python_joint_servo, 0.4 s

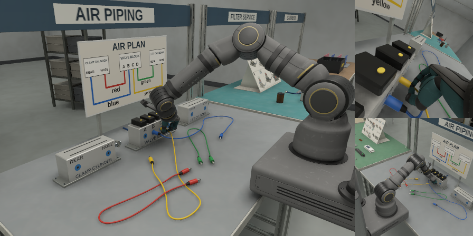R joints 3 55 32 85 105 -72 -20, 566 50 36, 33 -2 -94, -5 -100 0, 0, tips 15 30 90, 15 47 92, 5 37 53. Torso joints 589. Base. Camera -39 773 450, 57 -74 -35, -79 -61 1
arm.servo_j([0.054, 0.957, 0.562, 1.483, 1.835, -1.254, -0.341])
arm.gripper.move(0.000)
arm.move_thumb(0.015, 0.030, 0.090)
arm.move_index(0.015, 0.047, 0.092)
arm.move_middle(0.005, 0.037, 0.053)
torso.move(0.589)
base.move(0.000, 0.000, 0.000)

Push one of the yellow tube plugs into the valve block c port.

arm.servo_j([0.068, 0.910, 0.576, 1.530, 1.850, -1.261, -0.338])
arm.gripper.move(0.011)
arm.move_thumb(0.014, 0.023, 0.091)
arm.move_index(0.014, 0.056, 0.091)
arm.move_middle(0.006, 0.036, 0.062)
